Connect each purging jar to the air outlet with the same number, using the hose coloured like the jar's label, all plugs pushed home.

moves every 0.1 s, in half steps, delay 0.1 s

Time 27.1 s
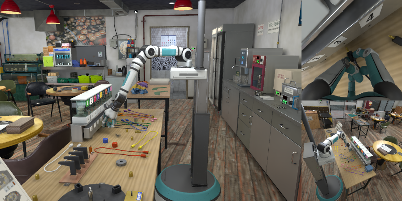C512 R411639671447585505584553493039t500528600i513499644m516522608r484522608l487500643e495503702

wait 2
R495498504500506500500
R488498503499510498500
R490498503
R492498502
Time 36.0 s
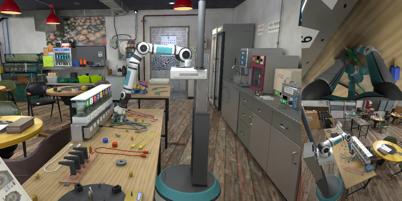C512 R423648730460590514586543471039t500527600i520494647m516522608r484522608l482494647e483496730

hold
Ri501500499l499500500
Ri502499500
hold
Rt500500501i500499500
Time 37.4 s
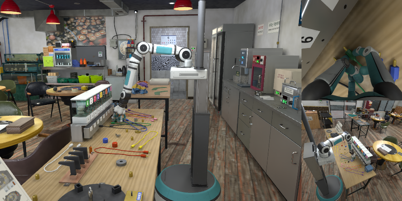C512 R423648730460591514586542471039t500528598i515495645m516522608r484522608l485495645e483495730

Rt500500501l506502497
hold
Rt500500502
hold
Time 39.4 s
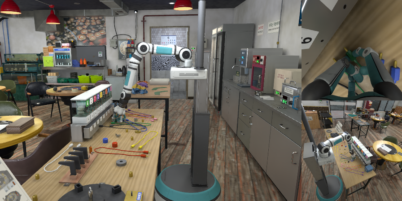C512 R422648731460590514586543471039t500528600i514497645m516522608r484522608l487498644e483496730

hold
hold
R504492501
R504480501
R502482501
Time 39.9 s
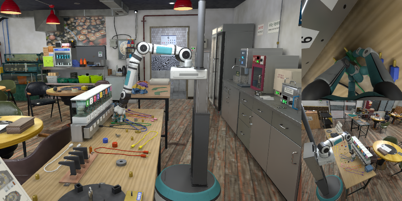C512 R423647730460591514586542471039t500528600i514498644m516522608r484522608l487498643e483495730

hold
hold
hold
R506460500
R514422498
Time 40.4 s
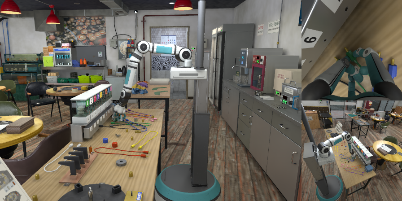C512 R423645731460591514586542471039t500528600i514498644m516522608r484522608l487498643e484491730

R519404503
R524402510499502502500
R526398518
R529396521499500504500
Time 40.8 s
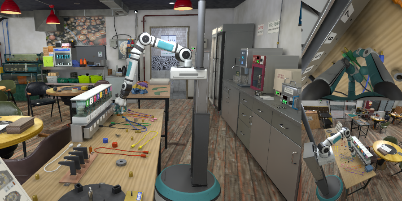C512 R426627731459590514585543471039t500528600i514499644m516522608r484522608l487498643e489476731

R531394522499500504500
R533394522499502504500
R533394520
R532394516501502502500
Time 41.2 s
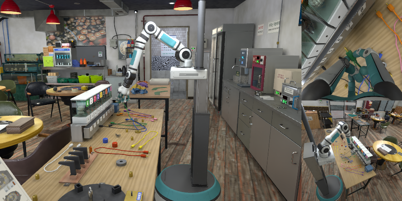C512 R433601735456589513583546470039t500528600i514499644m516522608r484522608l487498643e504450737

R529394513499502504500
R527394507499502504500
R525392501499500502500
R524392495499498502500
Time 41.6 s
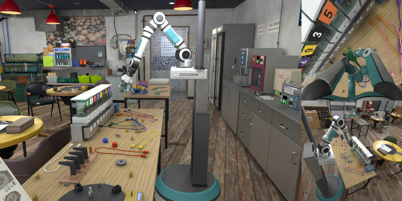C512 R438580737453587513582548468039t500528600i514499644m516522608r484522608l487498643e518438740

R520392488499498504500
R518392483499498504500
R515392479
R512392476499500502500
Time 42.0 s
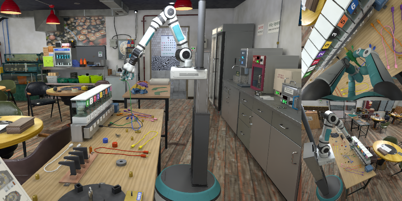C512 R443554734450586512580551469039t500528600i514499644m516522608r484522608l487498643e544425744

R508392475499500504500
R504392478499500504500
R498390478
R493390481499500502500
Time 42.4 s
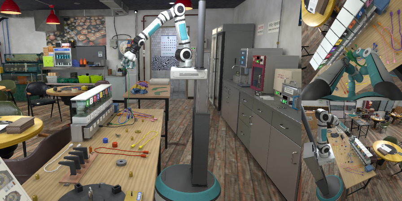C512 R444533729448584511579553469039t500528600i514499644m516522608r484522608l488498643e557422747

R489390482499500504500
R487390485499500504500
R487390485499500504500
R486392485499500504500
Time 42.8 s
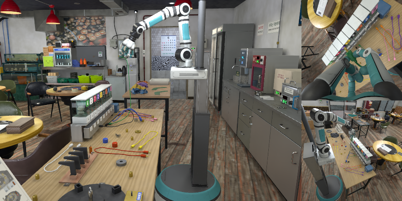C512 R441509725445583511578555469039t500528600i514499644m516522608r484522608l488498643e566421749

R484392486499500504500
R482392486499502504500
R480392489499502504500
R480392489499500504500
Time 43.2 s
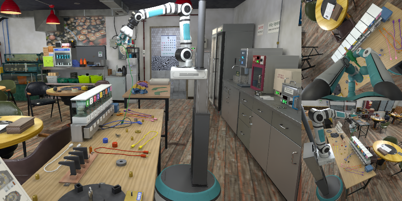C512 R437485721443581511575557468039t500528600i514499644m516522608r484522608l488498643e568421750

R480396489499500504500
R480402489499500504500
R483416492499500502500
R488434495499500502500
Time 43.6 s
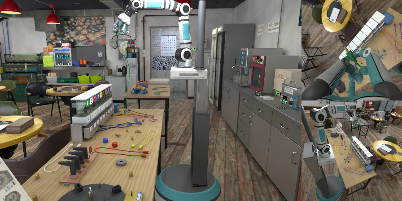C512 R433462718441580510574559468039t500528600i514499644m516522608r484522608l488498643e564421749

R494464500
hold
R503496503
hold
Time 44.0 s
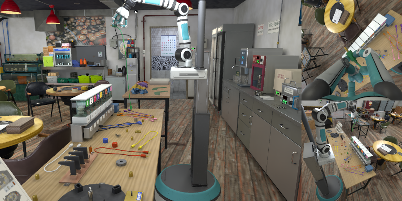C512 R430454717440579510573560467039t500528600i514499644m516522608r484522608l488498643e562421748

hold
hold
hold
hold
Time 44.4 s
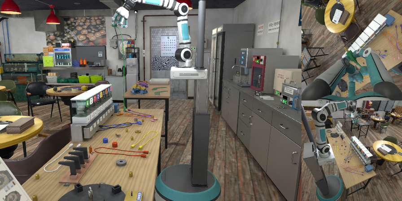C512 R431453717440579510573560467039t500528600i514499644m516522608r484522608l488498643e562421748

hold
hold
hold
hold
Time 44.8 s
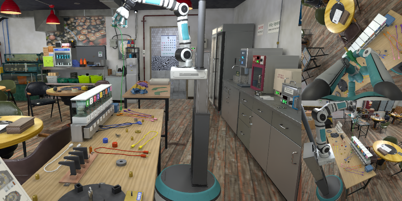C512 R431453717440579510573560467039t500528600i514499644m516522608r484522608l488498643e562421748

hold
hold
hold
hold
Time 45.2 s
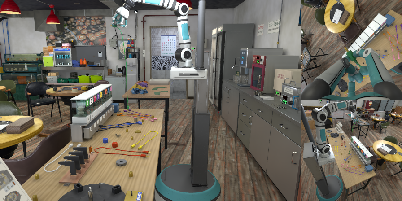C512 R431453717440579510573560467039t500528600i514499644m516522608r484522608l488498643e562421748

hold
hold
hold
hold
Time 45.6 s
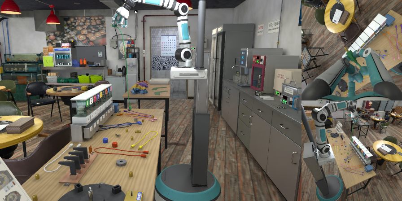C512 R431453717440579510573560467039t500528600i514499644m516522608r484522608l488498643e562421748

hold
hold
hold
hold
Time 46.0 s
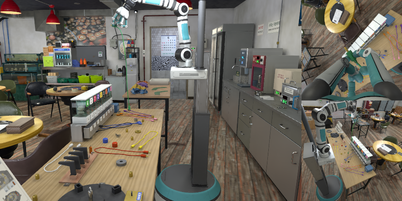C512 R431453717440579510573560467039t500528600i514499644m516522608r484522608l488498643e562421748

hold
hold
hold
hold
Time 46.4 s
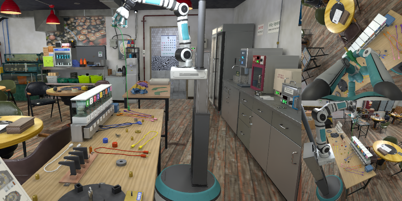C512 R431453717440579510573560467039t500528600i514499644m516522608r484522608l488498643e562421748

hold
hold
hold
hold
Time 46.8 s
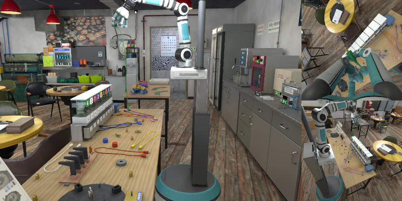C512 R431453717440579510573560467039t500528600i514499644m516522608r484522608l488498643e562421748

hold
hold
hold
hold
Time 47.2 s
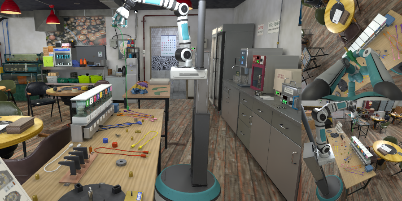C512 R431453717440579510573560467039t500528600i514499644m516522608r484522608l488498643e562421748

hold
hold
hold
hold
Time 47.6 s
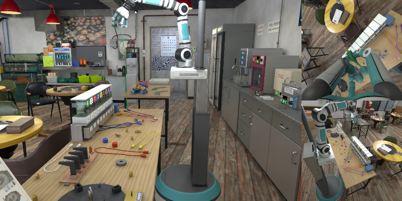C512 R431453717440579510573560467039t500528600i514499644m516522608r484522608l488498643e562421748

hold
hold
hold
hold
